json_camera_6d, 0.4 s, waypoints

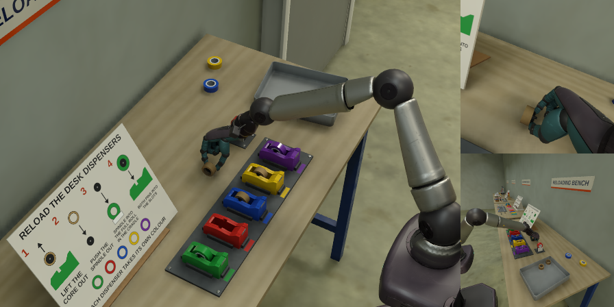R -52 30 1952, -18 87 47, -86 -37 35, 10, tips 15 29 124, 16 64 126, 7 44 68, -10 40 61, -21 40 55. Base. Camera 1440, 0 -70 -72
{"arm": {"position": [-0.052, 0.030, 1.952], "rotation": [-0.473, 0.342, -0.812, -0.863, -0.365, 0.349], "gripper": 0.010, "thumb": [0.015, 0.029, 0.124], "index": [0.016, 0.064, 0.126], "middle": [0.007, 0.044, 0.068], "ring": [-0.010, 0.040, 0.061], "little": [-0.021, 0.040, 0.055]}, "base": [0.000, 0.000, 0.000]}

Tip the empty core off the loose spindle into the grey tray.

{"arm": {"position": [-0.042, -0.006, 1.931], "rotation": [-0.466, 0.253, -0.848, -0.859, -0.358, 0.366], "gripper": 0.000, "thumb": [0.016, 0.036, 0.122], "index": [0.016, 0.057, 0.124], "middle": [0.007, 0.045, 0.066], "ring": [-0.010, 0.041, 0.059], "little": [-0.021, 0.041, 0.053]}, "base": [0.000, 0.000, 0.000]}
